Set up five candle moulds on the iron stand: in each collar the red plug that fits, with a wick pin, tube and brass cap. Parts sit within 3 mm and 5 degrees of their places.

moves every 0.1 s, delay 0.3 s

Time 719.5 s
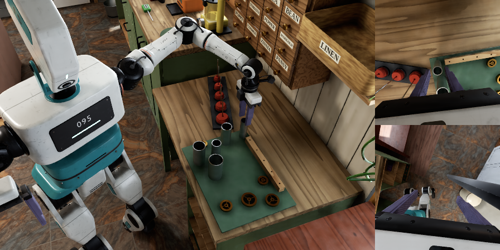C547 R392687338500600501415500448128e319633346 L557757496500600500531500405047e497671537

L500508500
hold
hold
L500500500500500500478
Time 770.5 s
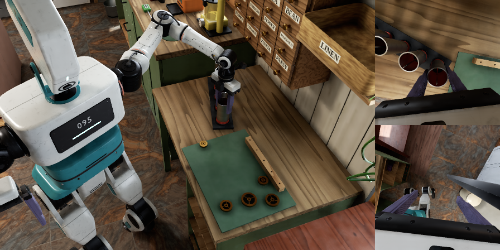C547 R392687338500600501415500447128e319634346 L537760519500600500563500422056e473671552

hold
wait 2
L500491500500500500494
L500481500e495501502
L500471500e492501503
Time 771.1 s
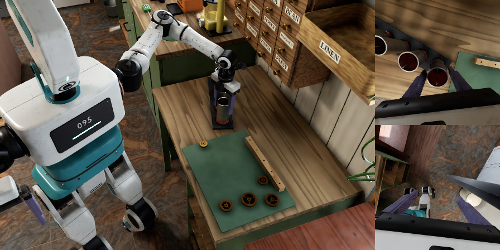C547 R392687338500600501415500448128e319634346 L537761519500600500563500422071e473671552

L500467499
L496472494
L492481487
L485492477
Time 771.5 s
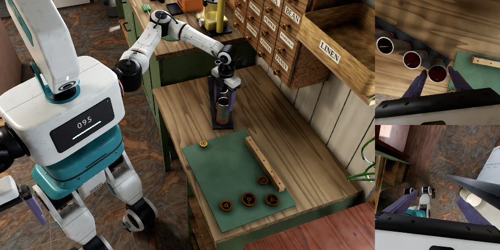C547 R392687338500600500415500448128e319634346 L537753519500600500563500422071e471671552

L479502467
L475509460e504501499
L473514457499501500500e506504499
L473519458e512504496
